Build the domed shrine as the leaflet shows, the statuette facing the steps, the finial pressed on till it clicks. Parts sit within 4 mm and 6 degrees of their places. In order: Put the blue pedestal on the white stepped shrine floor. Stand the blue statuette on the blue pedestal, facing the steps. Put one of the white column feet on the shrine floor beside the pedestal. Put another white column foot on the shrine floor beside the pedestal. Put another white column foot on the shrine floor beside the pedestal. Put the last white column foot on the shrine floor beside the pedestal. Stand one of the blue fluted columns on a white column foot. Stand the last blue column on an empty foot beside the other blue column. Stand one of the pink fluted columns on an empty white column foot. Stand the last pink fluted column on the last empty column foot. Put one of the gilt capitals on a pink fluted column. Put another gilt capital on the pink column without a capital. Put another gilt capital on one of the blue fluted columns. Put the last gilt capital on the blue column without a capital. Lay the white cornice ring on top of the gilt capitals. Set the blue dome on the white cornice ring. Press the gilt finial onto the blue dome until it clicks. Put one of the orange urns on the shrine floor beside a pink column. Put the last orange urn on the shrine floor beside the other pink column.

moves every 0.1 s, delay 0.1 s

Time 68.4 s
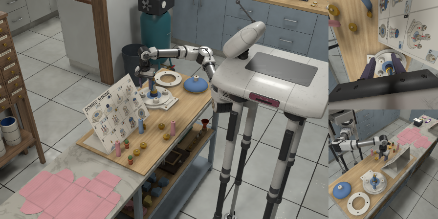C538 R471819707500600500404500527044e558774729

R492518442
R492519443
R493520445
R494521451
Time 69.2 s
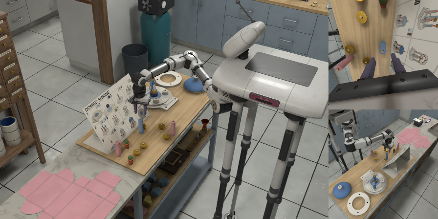C538 R466835665500600500404500527044e537777722

hold
R500500500
hold
hold
R500513500
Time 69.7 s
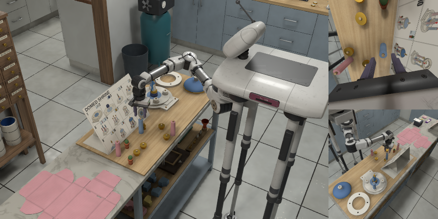C538 R466838664500600500404500527044e536778722

R501526499
R501533499
R500531499500500500460
R500521500500500500460e498513501
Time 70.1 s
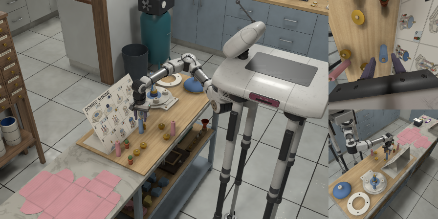C538 R466846664500600500404500527044e535782722

R500510500500500500460e499509501
hold
R500500500500500500469
hold
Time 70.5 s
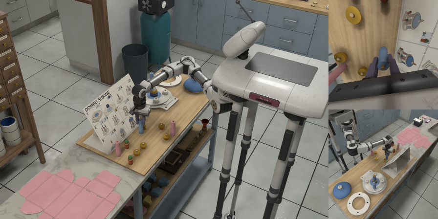C538 R466852664500600500404500527026e535786722

hold
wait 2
R501484501500499500500
R502468505500498500500
R508458519500497500500
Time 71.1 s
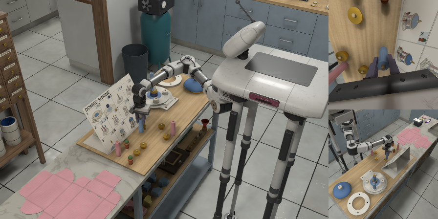C538 R466848664500600500403500526026e535785722

R514459534500496500500
R519468546500495500500
R521480553500495500500
R520488558500495499500
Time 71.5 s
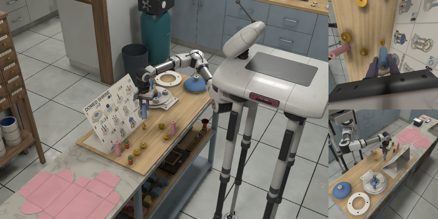C538 R472833680500600500402500520026e547778727

R516491561501495499500
R509492562501495500500
R502492563500495500500
R493492563500495500500
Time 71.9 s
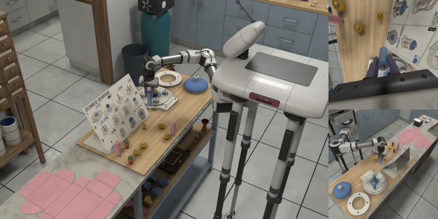C538 R478829705500600500401500513026e563779731

R485492562501495500500
R479493559501495500500
R476494557501496500500
R476497552501496500500
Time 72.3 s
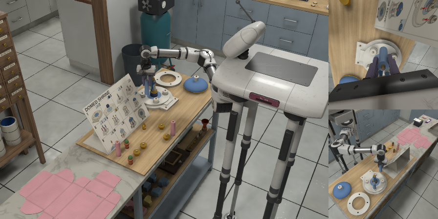C538 R471826731501600499400501506026e562779731

R479501543501496501500
R486508527
R493513512
R497510503
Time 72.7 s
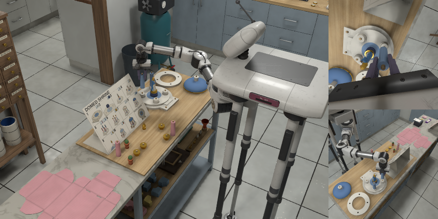C538 R464828747500600500400500502026e553781729

hold
hold
hold
hold
R500509499
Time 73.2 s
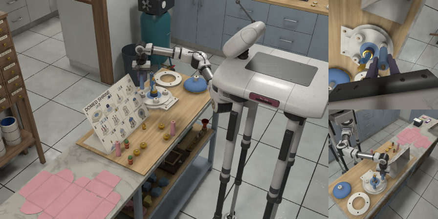C538 R464829747500600500400500501026e552782729

R500518499
R500521499
R500517500
R500512500
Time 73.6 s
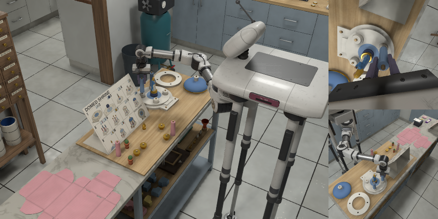C538 R464836747500600500400500501026e553785730

R500510500
R500506500
hold
hold
R500502500500500500518
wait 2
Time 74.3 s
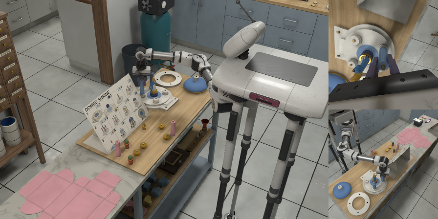C538 R464839747500600500400500501026e553787730

hold
hold
hold
hold
hold
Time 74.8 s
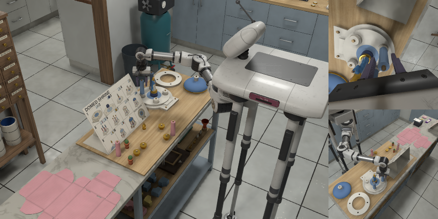C538 R464840747500600500400500501044e553787730

R500483499
R501465496
R501451486
R501448474
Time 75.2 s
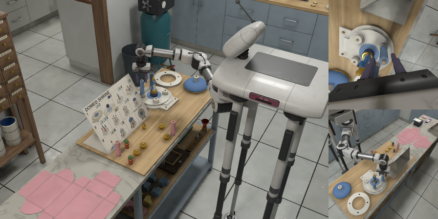C538 R464830745500600500400500502044e553783730

R501454460
R502465448
R503477441
R503485437
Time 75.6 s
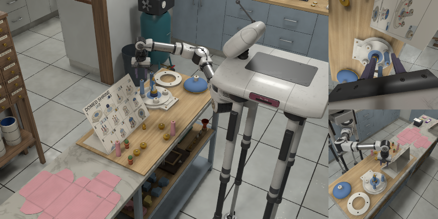C538 R465812727499600501400499501044e554773728

R502492435499500499500
R501497434
R498500434
R494502434
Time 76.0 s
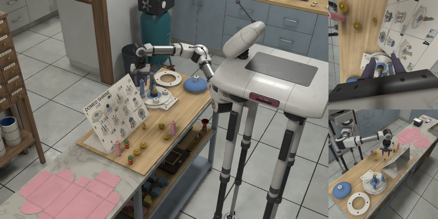C538 R465809700500600501400500501044e552769726

R490505435
R488508436
R485510438
R481511438
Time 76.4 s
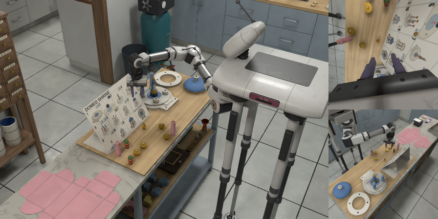C538 R461811673500600500400500501044e540767720

R477514440
R475516442
R473518444
R472519444
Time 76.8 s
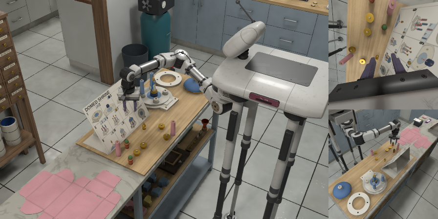C538 R452817647501600500400501501044e523767708

R472521445
R473524447
R475527453
R479528462
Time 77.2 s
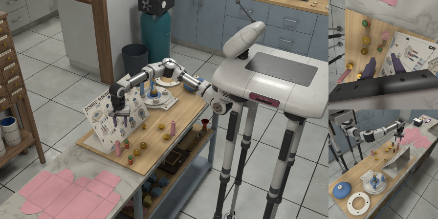C538 R441827624501600500400501502044e506771690

R487527477
R494523490
R499514498
hold
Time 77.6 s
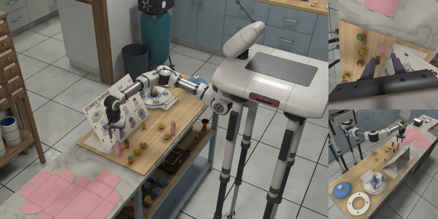C538 R436837616501600500400501501044e499777681

hold
hold
hold
R501514501
R503527501
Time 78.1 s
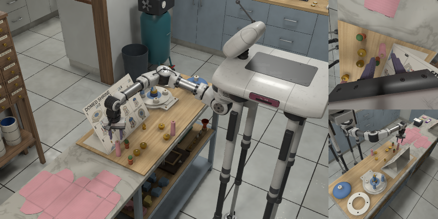C538 R436838616500600500400500501044e499778681

R503534500
R502530499500500500460
R501521500500500500460
R500510500500500500460
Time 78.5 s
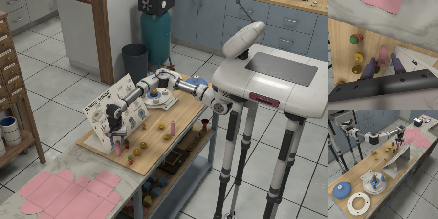C538 R437851616500600500400500501044e498784682

hold
R500501500
R500500500500500500472
hold
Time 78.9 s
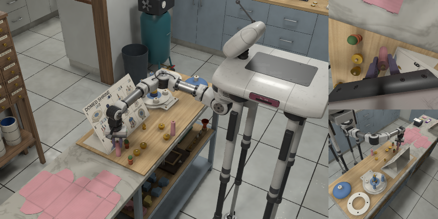C538 R437853616500600500400500501026e498785682

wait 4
R501485502
R503468506
R509457519
R515456532
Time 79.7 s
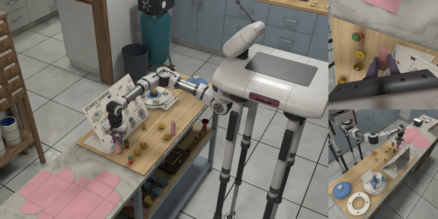C538 R438844617500600500400500501026e499782683

R519461544
R522469550
R524476554
R524479556
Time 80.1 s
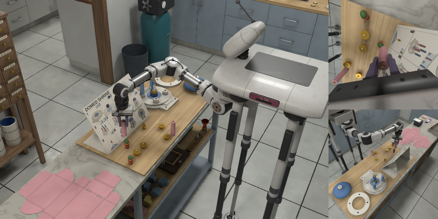C538 R446829636500600500400500501026e510773697

R525483557
R525485557
R525488558
R525491558
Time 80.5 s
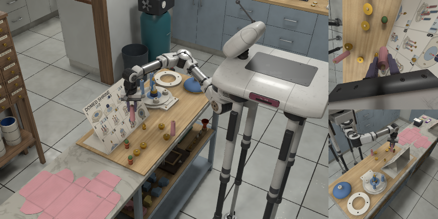C538 R456822660500600500400500501026e527770713

R525494558
R526496558
R526498558
R525501558
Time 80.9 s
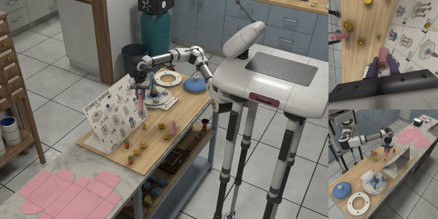C538 R467819685500600500400500501026e546770724

R525504558
R525506558
R525507558
R524509557
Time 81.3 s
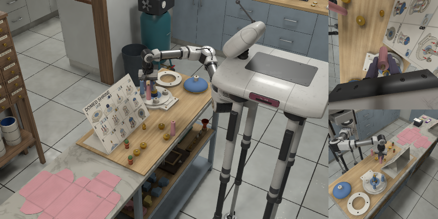C538 R477821710500600500400500501026e563774730

R522510551
R518511543
R512514527
R505515513
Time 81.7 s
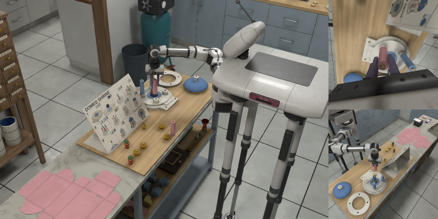C538 R486826730500600500400500501026e575778733

R501510504
hold
hold
hold
hold
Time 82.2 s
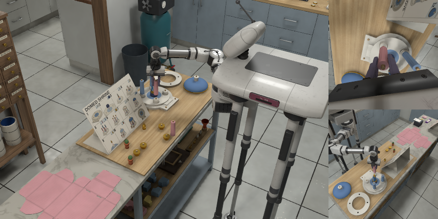C538 R487829732501600500400501501026e577780733

R500510499
R500519500
R500520500
R500515500
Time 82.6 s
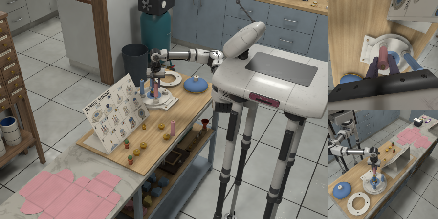C538 R487834732501600500400501501026e577782734

R500512500
R500510500
R500506500
hold
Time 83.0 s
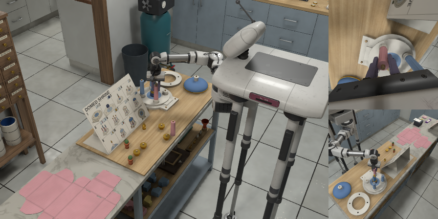C538 R487839732501600500400501501026e577785734

R500502500
hold
R500502500500499500518
hold
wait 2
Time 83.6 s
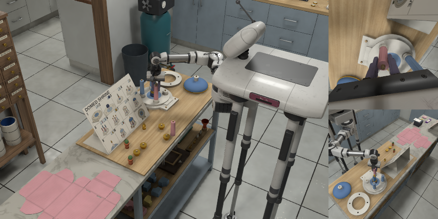C538 R487839732500600500400500501026e577785734

hold
hold
hold
hold
R500485499
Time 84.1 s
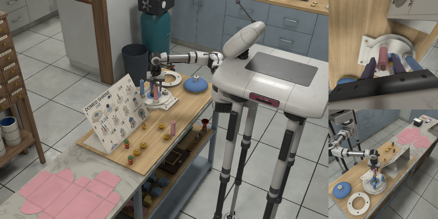C538 R487840732500600500400500501044e577785734

R500470495
R501463481
R502467466
R503480452
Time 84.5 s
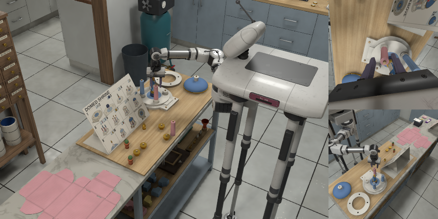C538 R487828727500600500400500501044e577780733

R503493442
R503503438
R504507438
R504508438
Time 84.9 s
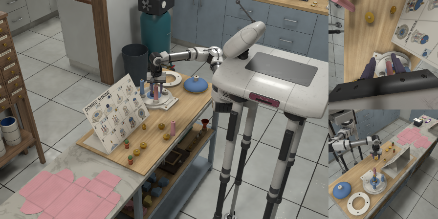C538 R488825703500600501400500501044e575775732

R503508437
R503508437
R504508438
R504508441
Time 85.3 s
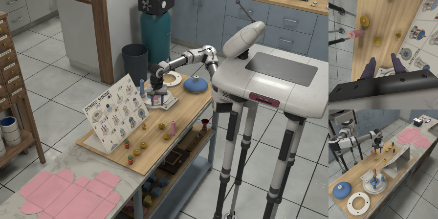C538 R490828676500600501400500501044e565772730

R503507446
R502506455
R502504467
R501502482
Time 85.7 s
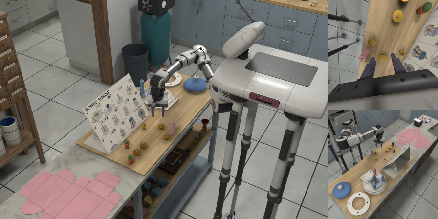C538 R491831655500600501400500501044e550769725

R500501494
hold
R500500500
hold
B500496500
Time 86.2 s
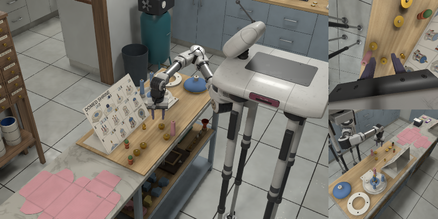C538 R491832652500600500400500501044e547769724

B500489500
B500481500
B500474500
B500468500
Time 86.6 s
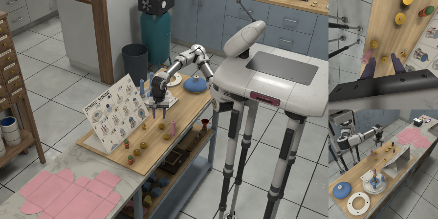C538 R493832655500600500400500501044e549769727

B500463500
B499461500
B499460500
B500461501
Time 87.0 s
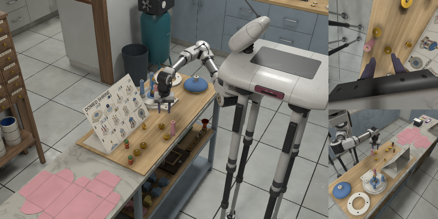C538 R501832668500600500400500501044e556769740

B500463501
B500468500
B500473500
B500480500
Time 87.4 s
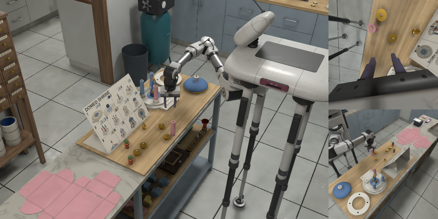C538 R509832681500600500400500500044e564769753

B500488500
hold
hold
hold
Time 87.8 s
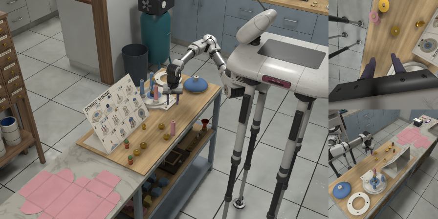C538 R512831686500600500400500500044e567769758

hold
hold
R501500487
R501501472
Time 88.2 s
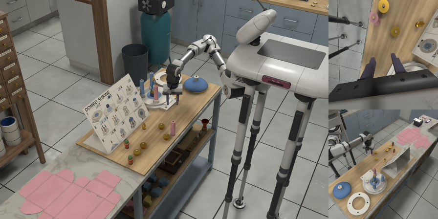C538 R512831686500600500400500500044e567769758

R502502457
R503502450e458501477
R503504454500501500500e457512477
R502508463e465512480
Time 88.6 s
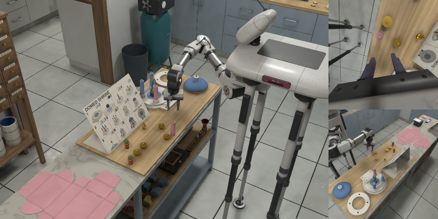C538 R513832670500600500400500500044e554767751

R501513478
R500515491
R500510498
hold
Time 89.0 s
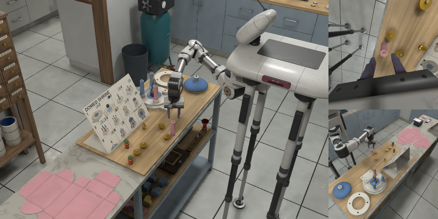C538 R514837659500600500400500501044e544771745

hold
hold
hold
R500513500
R499525499
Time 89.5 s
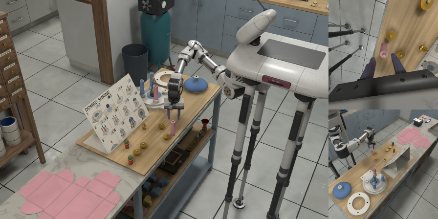C538 R514838659500600500400500501044e544772745

R499531499
R499529500500500500460
R500520500500500500460
R500510500500500501460
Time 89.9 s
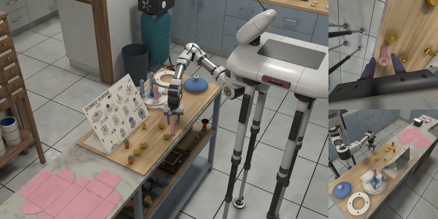C538 R513849659500600500400500501044e541777744

hold
R499501500500500500467
hold
hold
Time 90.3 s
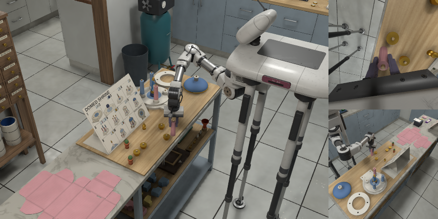C538 R513852659500600500400500501026e541778744

R500500500
hold
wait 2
R499490506
R498480514
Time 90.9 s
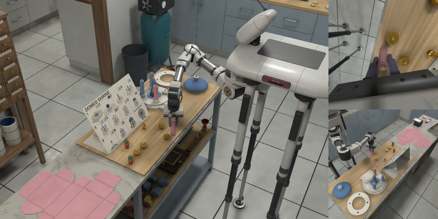C538 R513852659500600500400500501026e541778744

R497476533
R495478552
R493481562
R493484564
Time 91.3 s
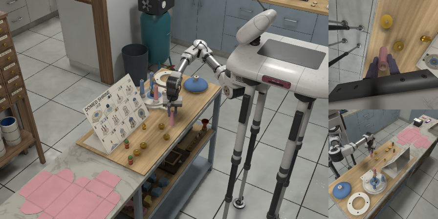C538 R511842676500600500400500501026e553775753

R493485563
R493485563
R493485564
R492485564
